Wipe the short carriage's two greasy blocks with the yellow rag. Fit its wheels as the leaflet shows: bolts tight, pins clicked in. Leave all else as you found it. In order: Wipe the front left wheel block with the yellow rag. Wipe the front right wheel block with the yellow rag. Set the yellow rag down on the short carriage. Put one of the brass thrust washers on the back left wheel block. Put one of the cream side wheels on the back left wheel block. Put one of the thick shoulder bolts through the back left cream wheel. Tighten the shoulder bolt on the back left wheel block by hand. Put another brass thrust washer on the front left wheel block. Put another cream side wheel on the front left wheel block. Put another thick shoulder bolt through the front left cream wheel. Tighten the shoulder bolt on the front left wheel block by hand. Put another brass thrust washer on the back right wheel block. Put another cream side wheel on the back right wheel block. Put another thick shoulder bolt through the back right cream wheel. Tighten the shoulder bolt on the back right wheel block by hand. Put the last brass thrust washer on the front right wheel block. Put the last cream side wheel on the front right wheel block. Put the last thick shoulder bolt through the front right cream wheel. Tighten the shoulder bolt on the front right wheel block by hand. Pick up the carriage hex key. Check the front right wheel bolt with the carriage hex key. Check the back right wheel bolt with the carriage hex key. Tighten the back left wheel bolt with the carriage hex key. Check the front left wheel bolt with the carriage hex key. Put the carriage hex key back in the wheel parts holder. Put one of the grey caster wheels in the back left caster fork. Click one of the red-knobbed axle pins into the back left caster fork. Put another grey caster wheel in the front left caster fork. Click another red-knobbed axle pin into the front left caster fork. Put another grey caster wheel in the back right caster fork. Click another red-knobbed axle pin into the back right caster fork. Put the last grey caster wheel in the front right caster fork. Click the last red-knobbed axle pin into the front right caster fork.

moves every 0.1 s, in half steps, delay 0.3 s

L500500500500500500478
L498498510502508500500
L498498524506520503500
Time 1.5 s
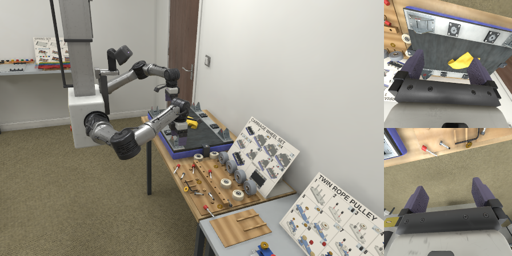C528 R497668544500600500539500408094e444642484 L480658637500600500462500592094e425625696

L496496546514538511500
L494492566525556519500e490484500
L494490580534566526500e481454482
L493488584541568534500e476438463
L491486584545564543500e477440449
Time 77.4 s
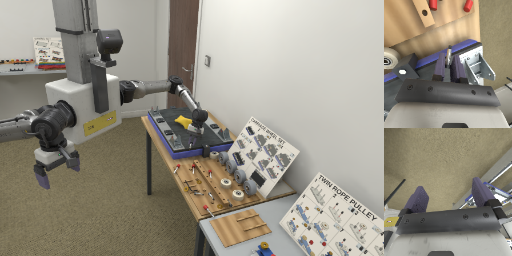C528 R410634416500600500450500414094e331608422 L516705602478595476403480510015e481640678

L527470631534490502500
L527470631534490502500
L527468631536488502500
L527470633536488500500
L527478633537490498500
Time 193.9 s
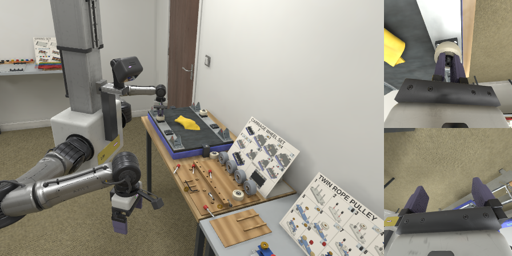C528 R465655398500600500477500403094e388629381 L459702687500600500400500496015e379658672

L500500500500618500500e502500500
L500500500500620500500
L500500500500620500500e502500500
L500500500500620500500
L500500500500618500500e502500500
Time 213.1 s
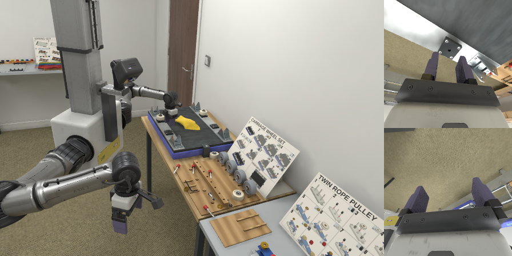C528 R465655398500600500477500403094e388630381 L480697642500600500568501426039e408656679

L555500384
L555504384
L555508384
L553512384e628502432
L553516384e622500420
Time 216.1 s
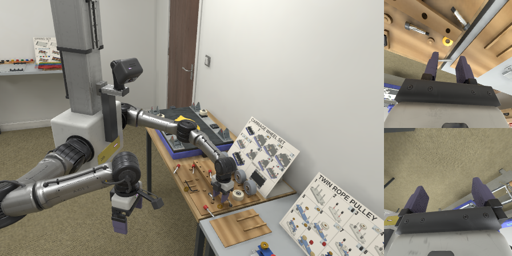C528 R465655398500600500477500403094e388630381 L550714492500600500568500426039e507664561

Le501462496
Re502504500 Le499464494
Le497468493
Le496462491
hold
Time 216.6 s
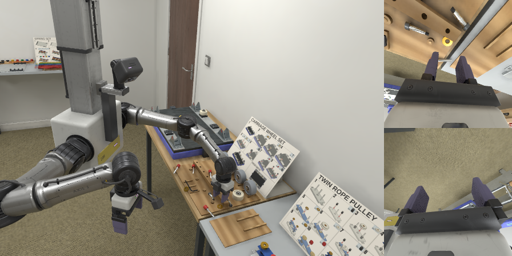C528 R465655398500600500477500403094e388629381 L551714492500600500568500426039e507657561

hold
hold
L500502500
L502514500e499504496
L502530500e497508493
L500548500e499526492
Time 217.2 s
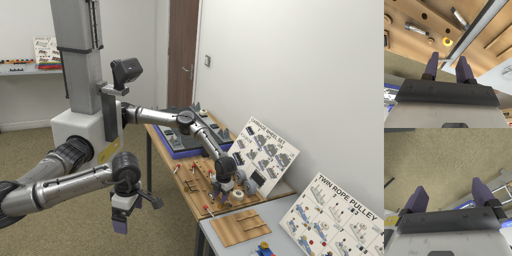C528 R465655398500600500477500403094e388630381 L550714493500600500568500426039e506651559

L500560502e499536494
L500554502500500498500
L500542500
L500526500
L500516500
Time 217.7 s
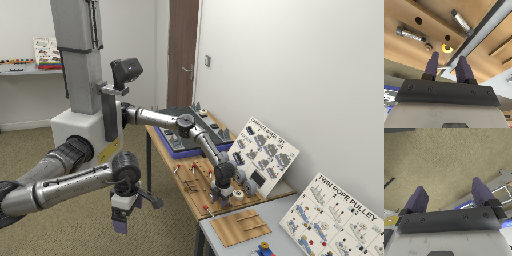C528 R465655398500600500477500403094e388630381 L551724493500600500568500426039e506656557

hold
L500502500
hold
hold
L500500500500500500461
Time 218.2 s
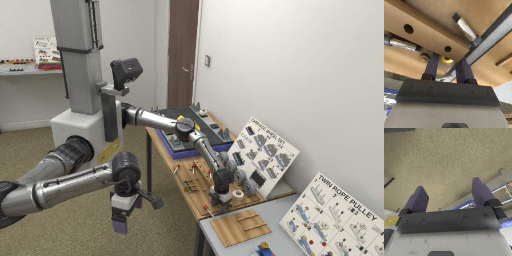C528 R465655398500600500477500403094e388630381 L551730493501600500568500426039e505660557

hold
hold
hold
hold
hold
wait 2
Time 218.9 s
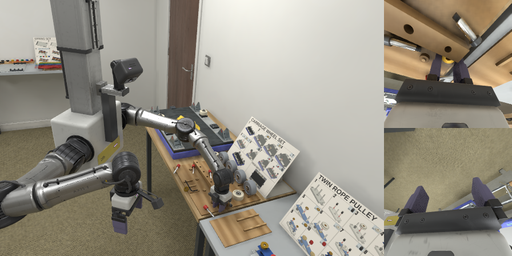C528 R465655398500600500477500403094e388630381 L551730493501600500568500426027e505660557

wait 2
L500498500
L500496500
L500486500
L500470500
L501456514500496500500
L504450535500490500500
L508454568500480500500e516450570
L511464599500470502500
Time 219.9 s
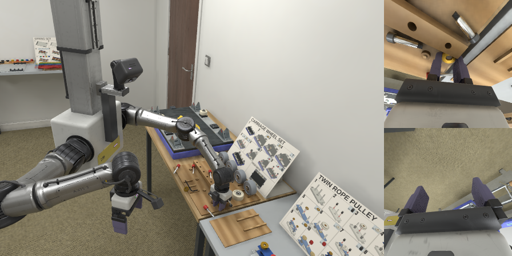C528 R465655398500600500477500403094e388630381 L551727493501600500568500426027e506658557

L509472619500462502500
L508478627502460502500e503466616
L509478632502460502500e496466611
L509478632500460500500e488468614
L509480632500458500500e483474607
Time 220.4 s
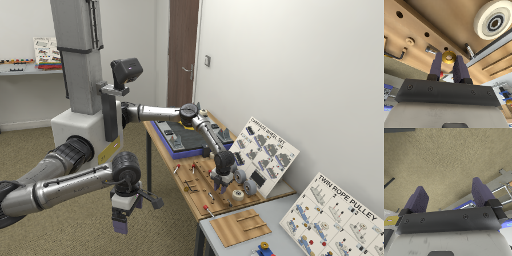C528 R466655398500600500477500403094e388630381 L552717509501600500580499439027e509647579

L509480630502458502500e476480601
L509480630502460502500e473486595
L509478630500460500500e467486594
L509478630500460500500e461488591
L509478630500460500500e461492582
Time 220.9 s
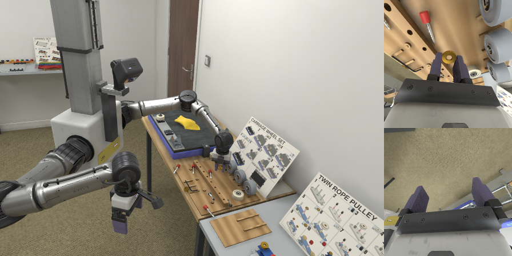C528 R465655398500600500477500403094e388630381 L554711544500600500596500474027e506639608

L510478628502460500500e460504578
L510478628502460500500e458514576
L509478630500460500500
L509478630500460500500
L512478628502460500500
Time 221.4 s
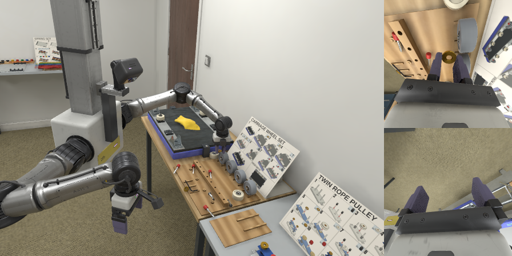C528 R465655398500600500477500403094e388630381 L557704583500600500599500515027e495637632

L512480628502460500500e464502540
L510480628500460500500e470500533
L510482628500460500500e473504528
L509488630502458500500e482508519
L509494630502458500500e492516513
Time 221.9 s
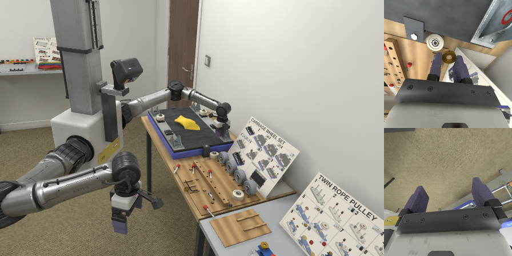C528 R465655398500600500477500403094e388630381 L560699618500600500586500551027e485640647

L510504626500462500500e499526506
L509516618500464500500
L507522597502468498500
L506522568502478498500
L505518540502488500500
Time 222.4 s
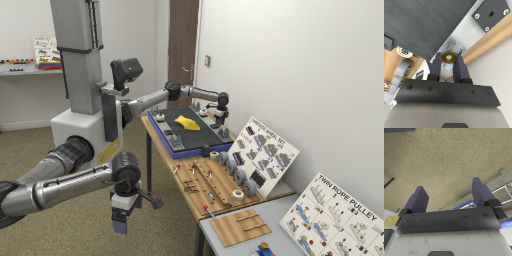C528 R465655398500600500477500403094e388630381 L562696653499600499561501579027e481643652

hold
hold
L500500500
hold
hold
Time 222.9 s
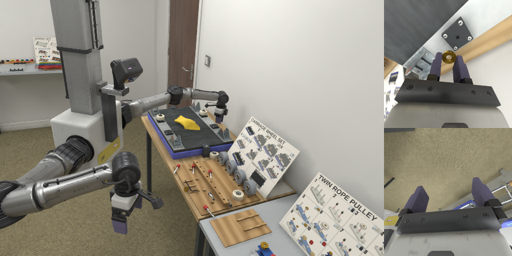C528 R465655398500600500477500403094e388630381 L563701669499600500546500589027e484648649

L497508506
L494518513502500502500
L486530522505500507500
L485536526504500509500
L488534522503500507500
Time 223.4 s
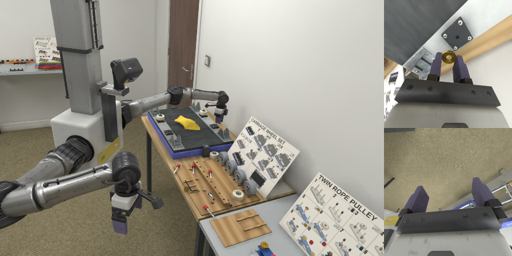C528 R465655398500600500477500403094e388630381 L563701669499600500546500589027e484648650

L492526513
L495518505502500502500
L498512502
hold
hold
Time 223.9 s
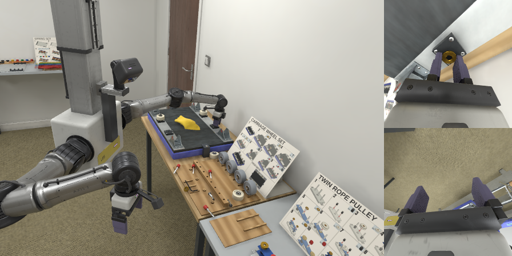C528 R465655398500600500477500403094e388630381 L560709675494600503546500589027e485653649

hold
hold
L500500500500500500511
hold
hold
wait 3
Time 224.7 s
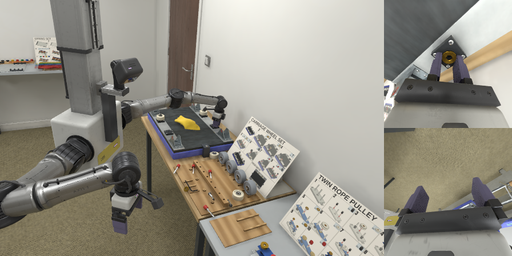C528 R465655398500600500477500403094e388630381 L560711675493600503546500589027e486654649

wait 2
L500498500
hold
L502492500
L503482496
L506470489
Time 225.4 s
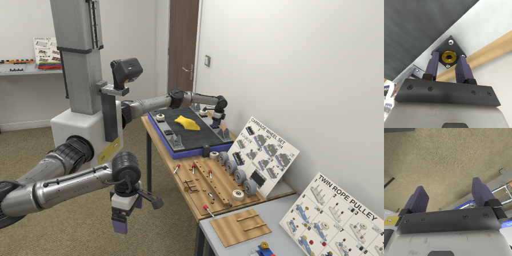C528 R465655398500600500477500403094e388630381 L560711675493600503546500589038e486653649

L512462480
L515462474
L515470474e506482487
L509484483e506484489
L503494494
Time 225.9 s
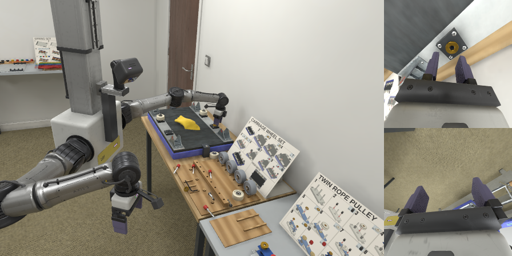C528 R465655398500600500477500403094e388630381 L561704672493600503546500589038e486651648

hold
L500500500
hold
L500496490500500498536
L496492475498502498500
L492486454496504497500
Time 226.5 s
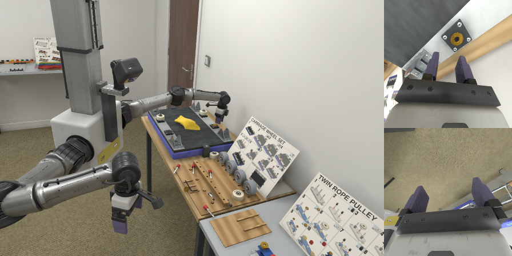C528 R465655398500600500477500403094e388630381 L563701669493600503546500589038e488648646

L491484425492506497500
L489484403491508494500
L488490388489508494500
L485496381489508494500e483490513
L485504379489508494500e493490505
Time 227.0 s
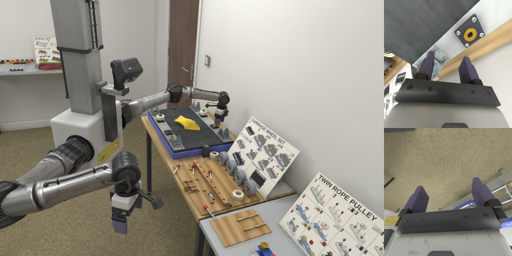C528 R465655398500600500477500403094e388630381 L562698659495600501549501587059e483645651

L486518384489508492500e500496500
L488534388489508492500
L487544394489508494500
L487550402491508494500
L490544421493506495500
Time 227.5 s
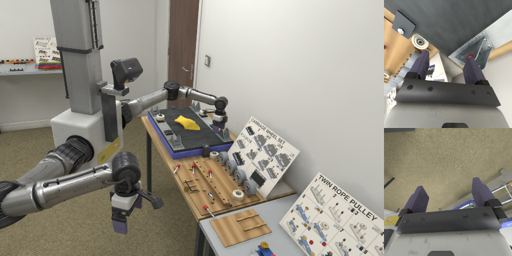C528 R465655398500600500477500403094e388630381 L558698628502600493555505583074e479643654

L494532444494504497500
L497520469496504499500
L500508488
hold
L500500500
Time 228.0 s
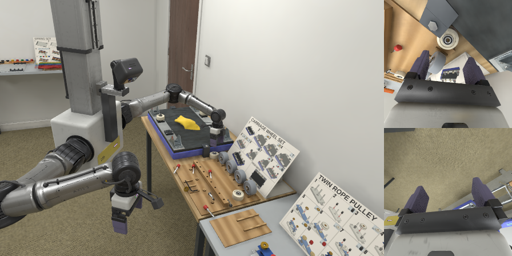C528 R465655398500600500477500403094e388630381 L555708606506599486560508579074e483646651

hold
L500508500
L500520500e503498496
L500536500
L500552500
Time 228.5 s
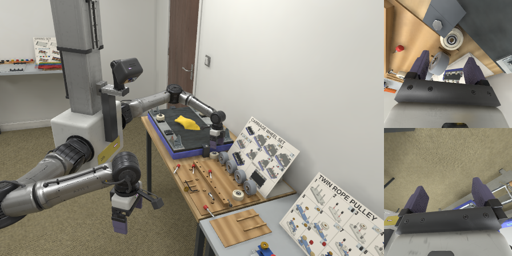C528 R465655398500600500477500403094e388630381 L555710604506599485561509578074e483647651

L498560500
L498552500
L500536502
L500520502
L500510500
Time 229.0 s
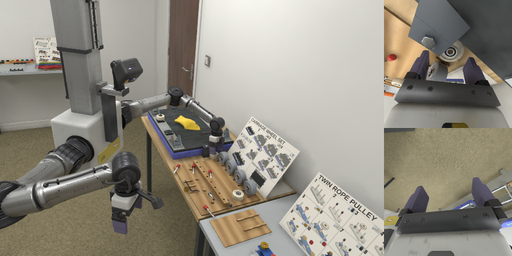C528 R465655398500600500477500403094e388630381 L555722603506599485561509578074e485650649

hold
hold
hold
L500500500500498500460
L500500500500498500460
L500500500500500500460
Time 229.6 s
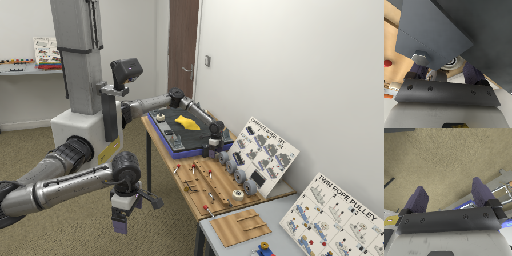C528 R465655398500600500477500403094e388630381 L555726604506599485561509578074e486652649

hold
L500500500500500500460
L500500500500500500460
L500500500500500500490
L500500500500500500490
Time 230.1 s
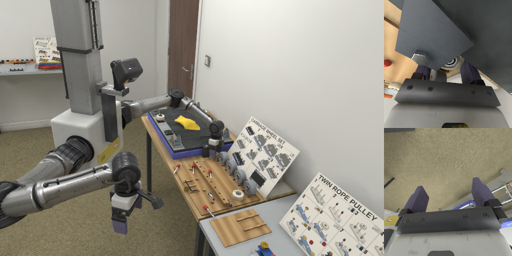C528 R465655398500600500477500403094e388630381 L555726604506599485561509579058e486652649

L500500500500500500490
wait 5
L500496500
L500488500
L500470500
L500452500
L500436502e491470506
L502426502
L504422511502498500500
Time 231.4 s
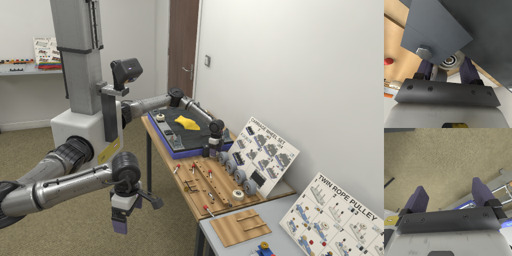C528 R465655398500600500477500403094e388630381 L555723604506599485561508579057e485651649

L505428527502492502500
L509436554501484504500
L513444586503478505500
L515454606505472507500e483486513
L518458615507468507500e488486508
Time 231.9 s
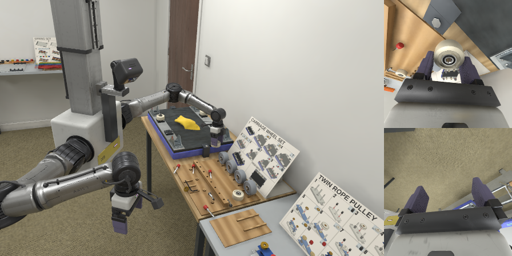C528 R465655398500600500477500403094e388630381 L555706605506599485560508580057e482645652

L518466617507468505500e491492506
L519480621507466505500e500498500
L519494623509466506500e510504492
L520504626509466506500e520506481
L519512619507468505500e530510471
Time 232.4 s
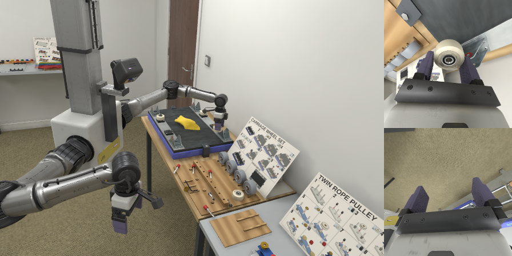C528 R465655398500600500477500403094e388630381 L559692634504599490536508593057e478642655

L517516607508470503500
L516516592508474501500
L512512569506480501500
L508510544506488501500
L504506521
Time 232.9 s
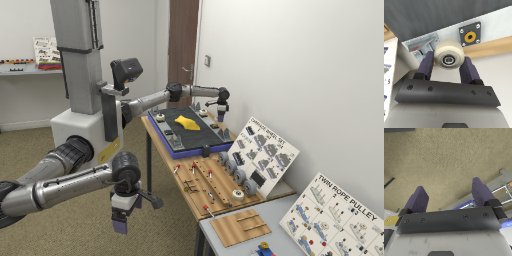C528 R465655398500600500477500403094e388630381 L564693663500600496509504600057e484644649

hold
hold
hold
hold
hold
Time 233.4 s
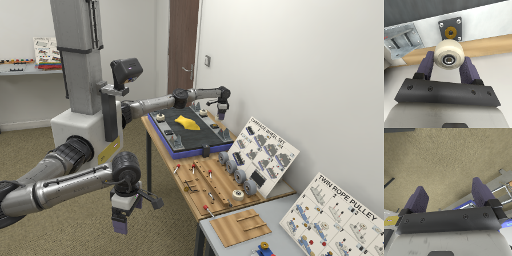C528 R465655398500600500477500403094e388630381 L566695677500600500496500600057e493650639

L502502498
hold
L502500498
hold
hold
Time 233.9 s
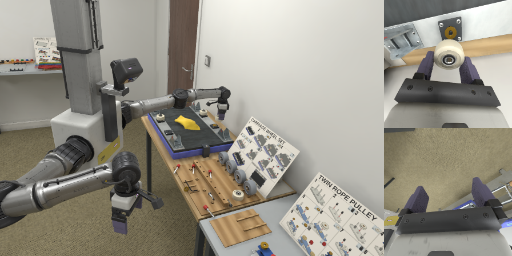C528 R465655398500600500477500403094e388630381 L566695677500600500496500600057e493650639

L493506503500498500500
L485516503
L475528504
L469536501498500500500
L476534500
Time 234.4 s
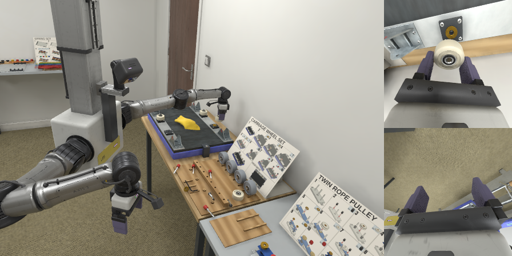C528 R465655398500600500477500403094e388630381 L566696676500600500496500600057e493650640

L486526498
L494516499
L498510502
hold
hold
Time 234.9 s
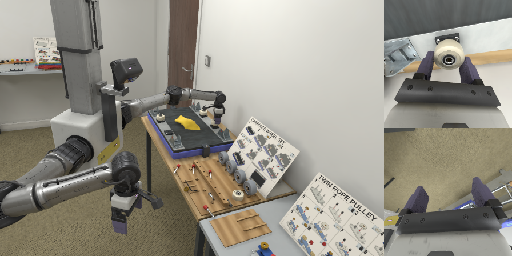C528 R465655398500600500477500403094e388630381 L560703677500600500495500600057e482650652

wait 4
L500498500
hold
hold
hold
L500500500500500500511
hold
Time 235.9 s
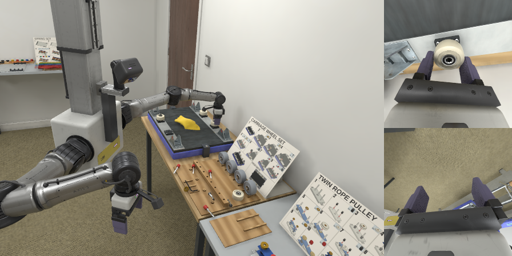C528 R465655398500600500477500403094e388630381 L559705677500600500495500600057e482651652

hold
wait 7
L502492500
L504482501
L512470500
L522460502
